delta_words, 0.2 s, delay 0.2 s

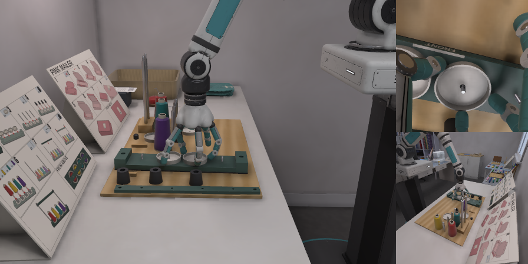R -6 423 956, 0 100 -1, 73 0 -68, 69, tips 0 -43 147, 90 -29 144, 25 35 147, -25 34 146, -90 -29 144. Base. Camera 471, 0 35 94, 100 -1 0

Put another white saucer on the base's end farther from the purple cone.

R left 29 up 67 away 43 cw 16 open 10t500495500i517495489m503504500r496505500l483495489 B500500500
